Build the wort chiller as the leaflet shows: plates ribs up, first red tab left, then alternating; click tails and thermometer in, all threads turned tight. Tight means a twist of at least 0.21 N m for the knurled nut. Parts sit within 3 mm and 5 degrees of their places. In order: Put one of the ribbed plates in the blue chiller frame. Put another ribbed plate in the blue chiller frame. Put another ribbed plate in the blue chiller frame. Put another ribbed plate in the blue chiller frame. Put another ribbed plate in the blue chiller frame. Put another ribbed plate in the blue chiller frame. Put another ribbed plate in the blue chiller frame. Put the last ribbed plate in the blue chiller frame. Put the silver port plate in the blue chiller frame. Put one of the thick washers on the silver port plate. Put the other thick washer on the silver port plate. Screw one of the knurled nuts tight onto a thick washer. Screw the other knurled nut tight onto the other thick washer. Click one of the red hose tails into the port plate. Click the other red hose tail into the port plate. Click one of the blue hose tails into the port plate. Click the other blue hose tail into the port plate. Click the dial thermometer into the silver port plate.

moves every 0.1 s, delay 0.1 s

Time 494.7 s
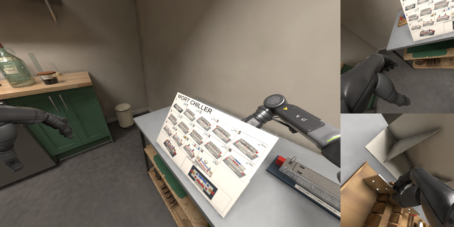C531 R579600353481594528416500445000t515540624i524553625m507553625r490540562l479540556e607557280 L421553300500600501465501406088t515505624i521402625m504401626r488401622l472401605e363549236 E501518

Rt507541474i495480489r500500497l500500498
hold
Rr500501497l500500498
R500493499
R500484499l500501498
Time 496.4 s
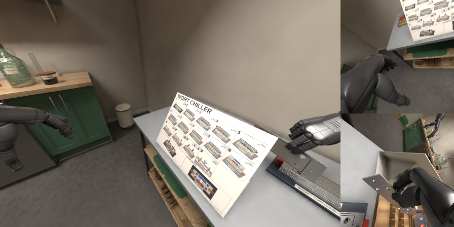C531 R602572314488595530402494482000t515540624i524553625m507553625r490543556l478542551e633552239 L421553300500600501465501406088t515505624i521402625m504401626r488401622l472401605e363549236 E501518

R482483448496528504500
R469484456496528504500
R467486468497523504500
R474490478498517503500e499508477
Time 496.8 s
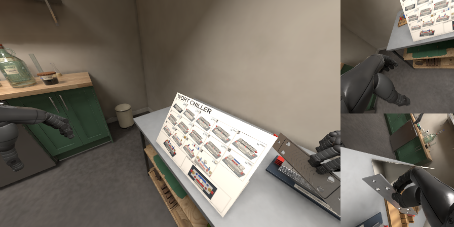C531 R595566294495596529403489520000t515540624i524553625m507553625r490543556l478542551e636555214 L421553300500600501465501406088t515505624i521402625m504401626r488401622l472401605e363549236 E501518

R484493488499511502500
R493497495
hold
hold
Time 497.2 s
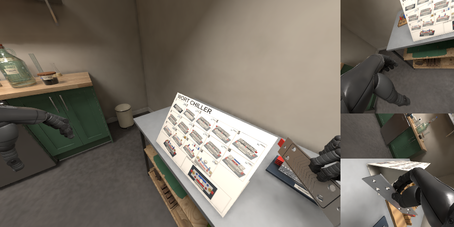C531 R590565290497596528406487533000t515540624i524553625m507553625r490543556l478542551e635557208 L421553300500600501465501406088t515505624i521402625m504401626r488401622l472401605e363549236 E501518

hold
B499500499
B495496489
B487489472
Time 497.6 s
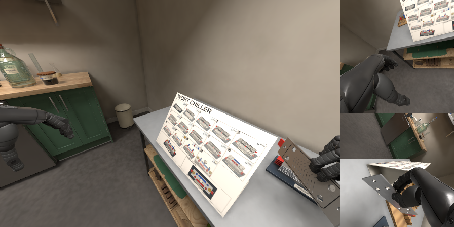C531 R590565290497596528406487533000t515540624i524553625m507553625r490543556l478542551e635557208 L421553300500600501465501406088t515505624i521402625m504401626r488401622l472401605e363549236 E501518

B479483454
B473479444
B473479443
B476481450
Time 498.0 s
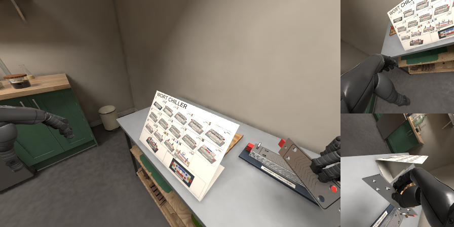C531 R590565289497596528406487533000t515540624i524553625m507553625r490543556l478542551e634557211 L421553300500600501465501406088t515505624i521402625m504401626r488401622l472401605e360549234 E501518

R497499501500500500500 B484488466
B492494483
B494493484
B489486470
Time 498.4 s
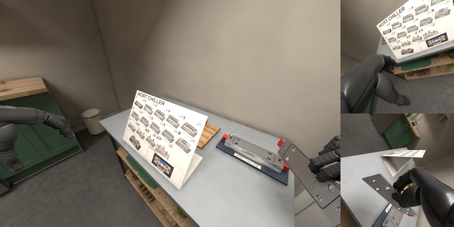C531 R589565290496596528406487533000t515540624i524553625m507553625r490543556l478542551e635558209 L421553301500600501465501406088t515505624i521402625m504401626r488401622l472401605e362549237 E501518

B482478452
B478473442
B478473442
R500498499 B482478454
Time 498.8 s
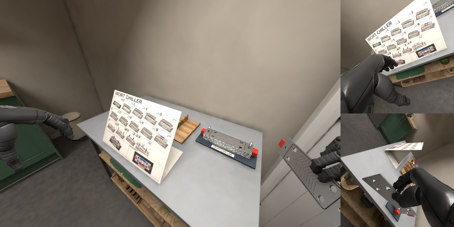C531 R590565289497596528406487533000t515540624i524553625m507553625r490543556l478542551e633558211 L421553300500600501465501406088t515505624i521402625m504401626r488401622l472401605e360549234 E501518

B490487472
B496494486
B496491481
B491482464
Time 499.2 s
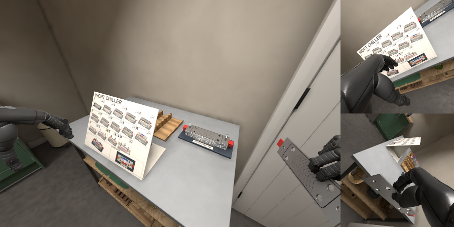C531 R589564290497596528406487533000t515540624i524553625m507553625r490543556l478542551e635557209 L420553300500600501465501406088t515505624i521402625m504401626r488401622l472401605e362549236 E501518

B486473447
B483469441
B484470444
B488477456
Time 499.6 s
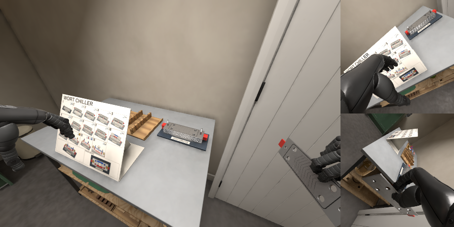C531 R590565290496596528407487533000t515540624i524553625m507553625r490543556l478542551e633557211 L421552300500600501465501406088t515505624i521402625m504401626r488401622l472401605e360549234 E501518

B494488474
hold
hold
hold
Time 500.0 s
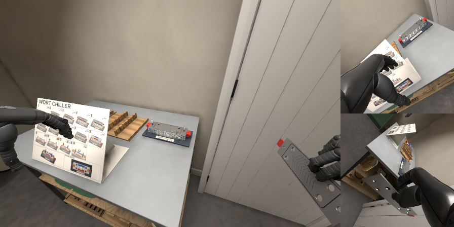C531 R589564290497596528406487533000t515540624i524553625m507553625r490543556l478542551e635557208 L420553300500600501465501406088t515505624i521402625m504401626r488401622l472401605e362549236 E501518

hold
hold
hold
hold
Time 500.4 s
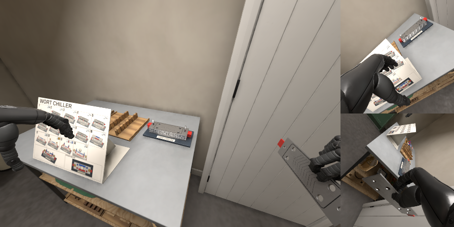C531 R590565290497596528406487533000t515540624i524553625m507553625r490543556l478542551e635557208 L421553300500600501465501406088t515505624i521402625m504401626r488401622l472401605e362549236 E501518

hold
R491498503501499501500 L501493501499498499500t500498500i500502500m500502500r500502500l500498499
R480496507502498503500 L505488504498495498500t500495501i500504501m500501500l500501501
R466495514503496504500 L514489510495488495500t500498500i500501500m500501500l500498499
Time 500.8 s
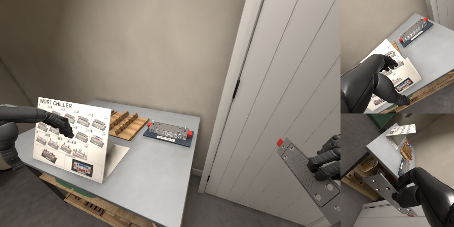C531 R588564291495596529406486532000t515540624i524553625m507553625r490543556l478542551e636557208 L422551301501600500466500406086t515504624i521403625m504402626r488402622l472401605e363549237 E501518

R456494518503495506500 L522495517491480491500t500495501i500503501m500501500r500501500l500502501
R450493521504494507500 L528498523487473488500t500489501i500506501m500503500
R448493522504495507500 L532499525486470486500t500502500i500499500m500501500
R446492522505495507500 L535499525485468485500t500505499
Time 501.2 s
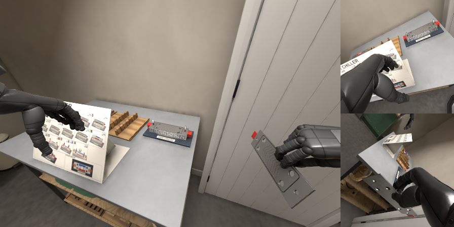C531 R570562298486594532406477525000t515540624i524553625m507553625r490543556l478542551e636554218 L431549307516598488494489401074t515496626i521408626m504404625r488403622l472402606e367545250 E501518

R446493521505494508500 L535499525485467485500e523486536
R447492521505494508500 L534499524485467486500
R448493521505494508500e490491543 L534499523485468486500
R447492521505494508500 L535500523485467485500
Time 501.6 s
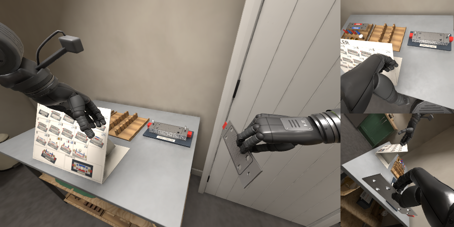C531 R548560307474590535407467516000t515540624i524553625m507553625r490543556l478542551e634551235 L446549317542589482533466412084t515503625i521404626m504404626r488403622l472402606e377540265 E501518

R446492521505494508500 L535500524486467485500
R446492521505495508500 L535500523486467485500
R446492521505495508500 L535500522485467485500
R447493521505494507500 L535499521485467485500e525495520
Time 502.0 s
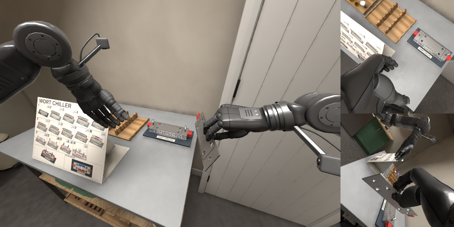C531 R526557316462584538410457506000t515540624i524553625m507553625r490543556l478542551e628548253 L462549327566574489557441443084t515503624i521404626m504404626r488403622l472402606e387537276 E501518

R448493522505494507500 L534499521486468486500e525494518
R448493522505495508500 L532499519487470487500
R451493520504495508500 L528501516489475488500
R460494516504496506500 L519505510492483492500
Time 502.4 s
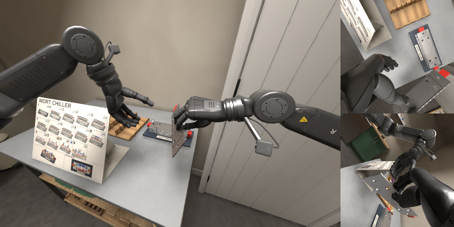C531 R504554324451578538415448496000t515541624i524553625m507553625r490543556l478542551e616547271 L476548336580560508560422483084t515503624i521404626m504404626r488403622l472402606e397535283 E501518

R472495511503497504500 L510509505496490495500
R486497505502499502500 L504507501
L501502499500499499500
R500498499 L500498499500500500500
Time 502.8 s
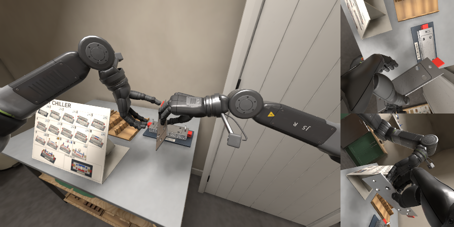C531 R494553328446575538417444492000t515541623i524553625m507553625r490543556l478542551e607549279 L480551339582555515556418495084t515503624i521404626m504404626r488403622l472402606e401536286 E501518

hold
L500499499
L503502499499500499500
L508507500497500496500
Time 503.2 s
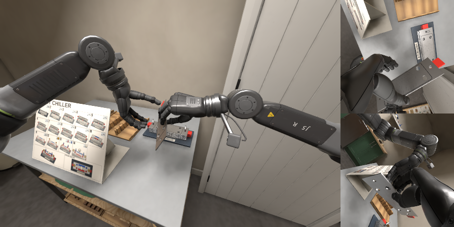C531 R494553328446575539417444492000t515541623i524553625m507553625r490543556l478542551e607548280 L480551339582555515557418495084t515503624i521404626m504404626r488403622l472402606e400536286 E501518

L513512500496500494500
L516514501496500494500
L516512501497500496500
L514509501
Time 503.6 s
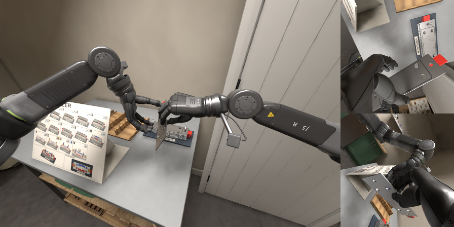C531 R494553329446575539417444492000t515541623i524553625m507553625r490543556l478542551e607548280 L486556340586550512550414499084t515503624i521404626m504404626r488403622l472402606e402540287 E501518

L510505500
hold
L501500499
hold
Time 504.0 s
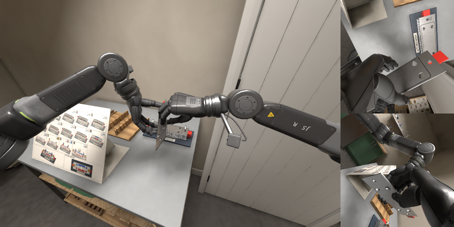C531 R494553328446575539417444492000t515541623i524553625m507553625r490543556l478542551e607548280 L489558340586549512550413500084t515503624i521404626m504404626r488403622l472402606e404542289 E501518

hold
Lt500495500i500504500m500505500r500505500l500501501
Lt500489500i500510500m500511500r500511500l500506503
Lt500489500i500510500m500512500r500512500l500509503
Lt500499500i500499500m500500499r500505500
Lt500494500i500501500m500500499l500504501
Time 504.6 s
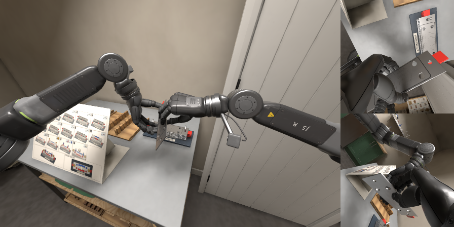C531 R494553328446575539417444492000t515541623i524553625m507553625r490543556l478542551e607548280 L489558340586549512550413500067t515495625i521412626m504412626r488412622l473408608e404542289 E501518

Lt500486500i500505500m500502500r500501500
Lt501481499i500509500m500504500r500502500
Lm500504500r500503500
Lt501481499i500510500m500507500l500503500
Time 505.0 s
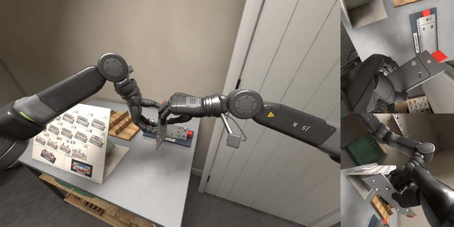C531 R494553328446575539417444492000t515541623i524553625m507553625r490543556l478542551e607548280 L489558340586549512550413500065t515492625i521412626m504412625r487412622l473412609e404542289 E501518

hold
Lm500507499
Lt500482498
hold
R500499499t504532483i496485492m498483490
Rt501512496i498495498m499494497
Rt500499500i499501500m501500500
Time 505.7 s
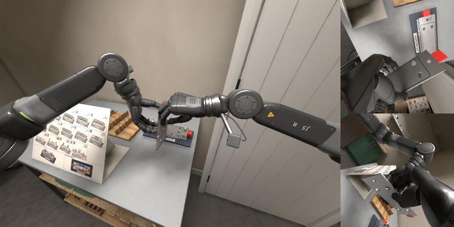C531 R494553329446575539417444492000t516540624i527552624m506553625r490543556l478542551e607548280 L489558340586549512550413500065t515492624i521412626m504412625r487412622l473415609e404542289 E501518

Rt500499500m501501500
Rt500499500i499502500m500502500
Rt500499499m500502499
Rt500495499i500506500m500507499r500499502l500499501
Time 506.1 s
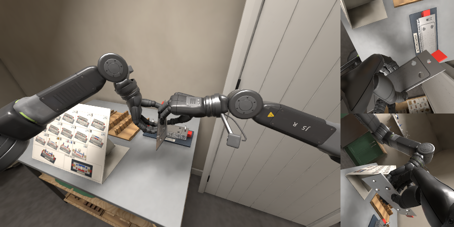C531 R494553329446574539418444492003t515538624i524555625m507556626r490543556l478542551e607549280 L489558340586549512550413500065t515492624i521412626m504412625r487412622l473415609e404542289 E501518

Rt500494500i500506500m500506500r501497503
Rt500496501i500504501r500498506l500499504
Rm499501500r500499504l501497505
R500498498r500500503l501498506
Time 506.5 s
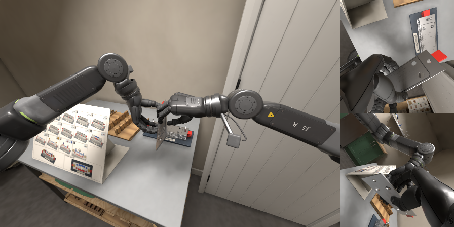C531 R494553329446574539418444492014t515532624i524561625m507562625r490540560l478541554e607549280 L489558340586549512550413500065t515492624i521412626m504412625r487412622l473415609e404542289 E501518

R503494496r500501504
R507489494l501501503
R511484491r500500502l501500502
R512482490r500500502 L500499499501502500500
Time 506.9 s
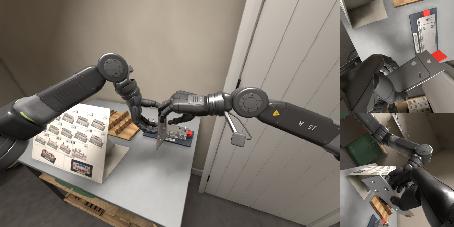C531 R496550327446574539417444492014t515532624i524561626m506561625r490541564l479539559e608548279 L489558340586549512550413500065t515492624i521412626m504412625r487412622l473415609e404542289 E501518

R509485492 L501501505504507503500
R505490496r500500501 L502504514508515506500
R503492497 L505508524514525511500e521496509
R503491497 L507511531519534514500e528494511
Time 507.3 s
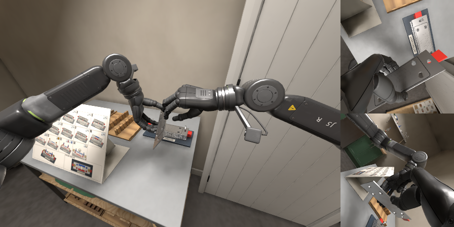C531 R499546325446574539418444492014t515532624i524561626m506561625r490541566l479539560e611546276 L489560344584554503554417486065t515492624i521412626m504412625r487412622l473415609e406542291 E501518

R504488495 L509511535523539516500
R505486494 L510512536524540517500
R507484494 L510514535524540518500
R507482494 L510513535524540518500
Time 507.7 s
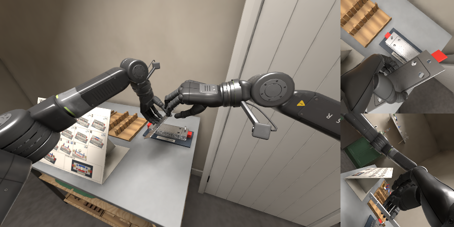C531 R501542324446574539418444492014t515532624i524561626m506561625r490540566l479539560e611545275 L492566358565573481548441435065t515492624i521412626m504412625r487412622l473415609e418540295 E501518

R508480493 L510513534524540517500
R507480492 L510513534524541517500e528503506
R506482493 L509514533524541517500e525504505
R505485494 L509514532524539517500
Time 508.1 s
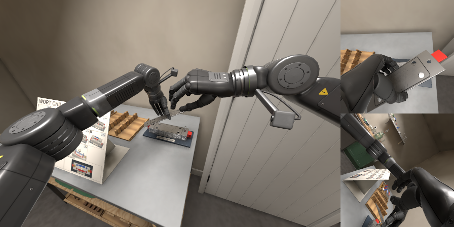C531 R504534321446574539418444492014t515532624i524561626m506561625r490540566l479539560e613542273 L495573371533592479511475404065t515492624i521412626m504412625r487412622l473415609e430541298 E501518

R504487495 L508520527522535515500
R503488496 L507526522518529512500
R502491496 L503529513511517507500
R501493497 L501526505505507502500
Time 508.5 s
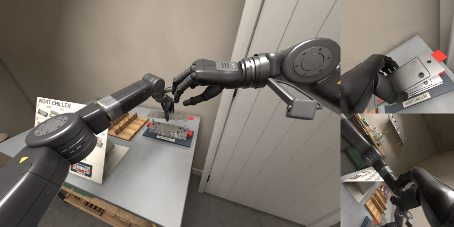C531 R506529320446574539418444492014t515532624i524561626m506561625r490540566l479539560e613540272 L497582382508600496469499405065t515492624i521412626m504412625r487412622l473415609e437545299 E501518

L499516499
L499506498
hold
hold
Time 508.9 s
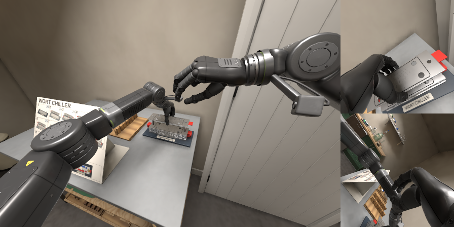C531 R507528319446574539418444492014t515532624i524561626m506561625r490540566l479539560e613539271 L497588383507600498466501406065t515492624i521412626m504412625r487412622l473415609e436550300 E501518

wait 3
L498497498
R498499498
hold
hold
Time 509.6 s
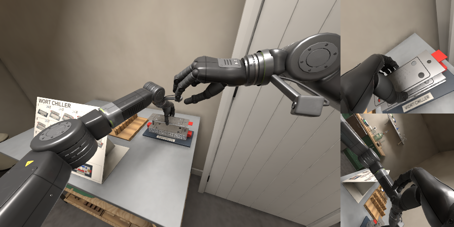C531 R507528319446574539418444492014t515532624i524561626m506561625r490540566l479539560e613539271 L497588383507600498466501406065t515492624i521412626m504412625r487412622l473415609e436550300 E501518

R499499499
hold
L499501499
L500506498501500501500
L500510498
L499508498
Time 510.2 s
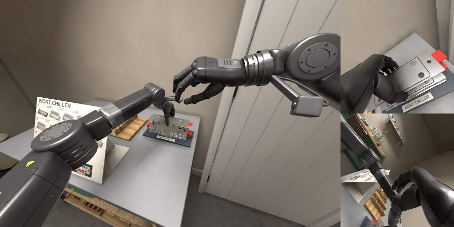C531 R507528319446574539418444492014t515532624i524561626m506561625r490540566l479539560e613539271 L497590383506600499466501406065t515492624i521412626m504412625r487412622l473415609e436550300 E501518

L499505499
L499503499
L499503499
hold
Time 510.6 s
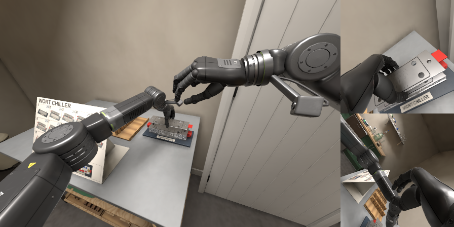C531 R507528319446574539418444492014t515532624i524561626m506561625r490540566l479539560e613539271 L497593383506600499466501406065t515492624i521412626m504412625r487412622l473415609e435552300 E501518

L499499498
hold
hold
L499506499
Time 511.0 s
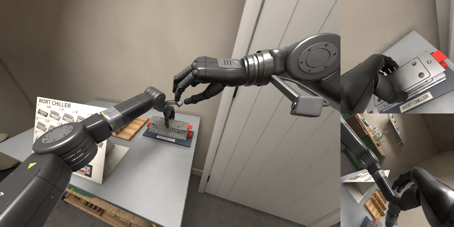C531 R507528319446574539418444492014t515532624i524561626m506561625r490540566l479539560e613539271 L497593383506600499466501406065t515492624i521412626m504412625r487412622l473415609e435553300 E501518

L499515499e502505500
L499521499500500501500
L499518499501500501500t499481499i499510500m501507499r501503500
L500512498
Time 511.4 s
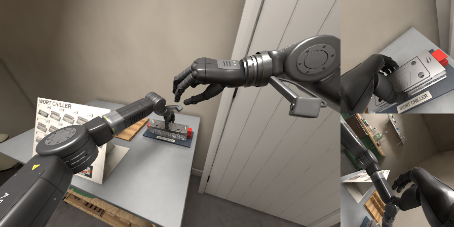C531 R507528320446574539418444492014t515532624i524561626m506561625r490540566l479539560e613540272 L497600383505600499466501406065t515492624i521412626m504412625r487412622l473415609e435555300 E501518

L499504499
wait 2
Lt500485500i500507500m500505500
Lt500495500i500502500m500502500r500501500
Lt500501500i500499500m500499500r500499500
Lt500501500i500499500r500498500l500498500
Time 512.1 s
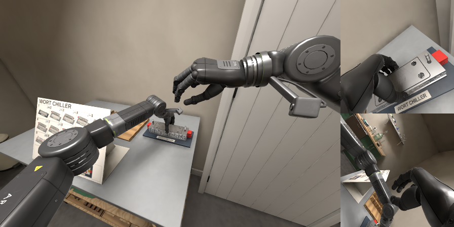C531 R507529320446574539418444492014t515532624i524561626m506561625r490540566l479539560e613540272 L497602383505600499466501406066t515493625i521413626m504412625r488413622l473415609e435556300 E501518

Lt500501500i500498500m500498500r500497500
Lt500502500i500497500m500497500r500497500l501499500
Lt500506500i500494500m500494500r500494500l500493499
Lt500510500i500491500m500491500r500491500l499488496
Ll499489496
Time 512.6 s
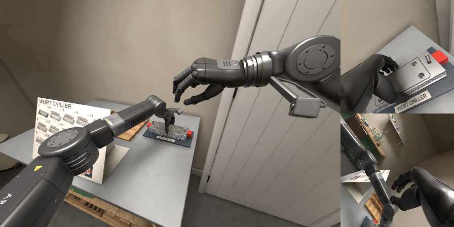C531 R507529320446574539418444492014t515532624i524561626m506561625r490540566l479539560e613540272 L497602383505600499466501406074t515497625i521408626m504408625r488408622l473412609e435556300 E501518

Ll500495498
Ll500498499
hold
L499497499
L499487499
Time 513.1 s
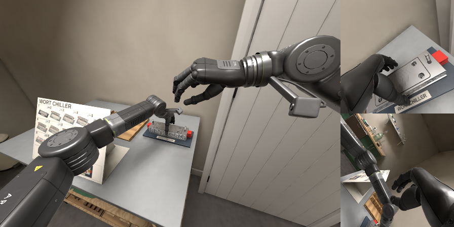C531 R507529320446574539418444492014t515532624i524561626m506561625r490540566l479539560e613540272 L497602383505600499466501406089t515506625i521401626m504401625r488401622l472401605e435556300 E501518

L499474498
L500458498
L499447499
L499440499
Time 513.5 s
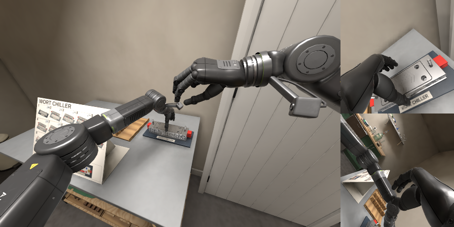C531 R507529320446574539418444492014t515532624i524561626m506561625r490540566l479539560e613540272 L497594383505600499466501406089t515506625i521401626m504401625r488401622l472401605e435552300 E501518

L499440498
L499440498e518467495
L498440495
L495441486
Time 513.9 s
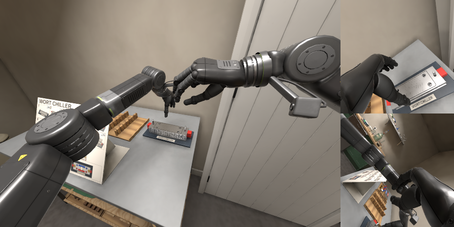C531 R507528320446574539418444492014t515532624i524561626m506561625r490540566l479539560e613540272 L497570383505600499466501406089t515506625i521401626m504401625r488401622l472401605e440540299 E501518

L491444475
L487447467
L486448463
L487449462e480473487
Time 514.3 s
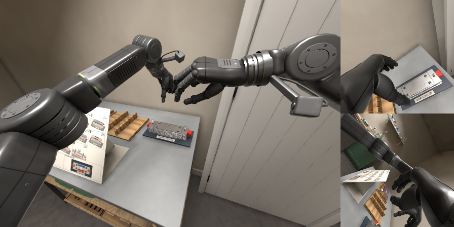C531 R507528319446574539418444492014t515532624i524561626m506561625r490540566l479539560e613539272 L494547375505600500466501406089t515506625i521401626m504401625r488401622l472401605e437528295 E501518

L488451463
L490460470
L492471478
L496485489
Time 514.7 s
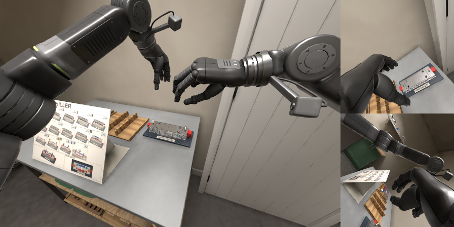C531 R507528320446574539418444492014t515532624i524561626m506561625r490540566l479539560e613540272 L490528361505600500466502406089t515506625i521401626m504401625r488401622l472401605e429519291 E501518

L498494496
hold
hold
L499499498
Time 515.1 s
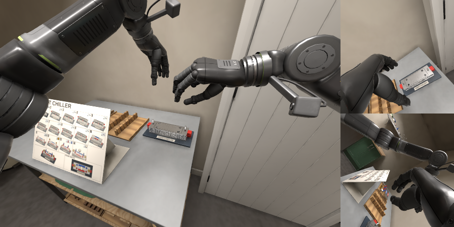C531 R507528320446574539418444492014t515532624i524561626m506561625r490540566l479539560e613540272 L489525359505600499466501406089t515506625i521401626m504401625r488401622l472401605e429517289 E501518

B500502499
B500507495
B500516489
B501525482
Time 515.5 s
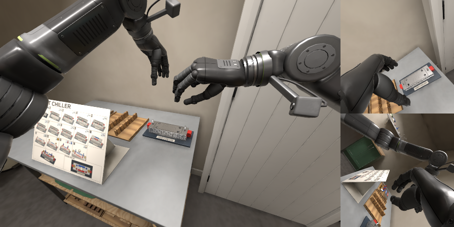C531 R507528320445574539418444492014t515532624i524561626m506561625r490540566l479539560e613540272 L489525359505600499466501406089t515506625i521401626m504401625r488401622l472401605e429517289 E501518

B501534477
B501542471
B502549466
B503555462
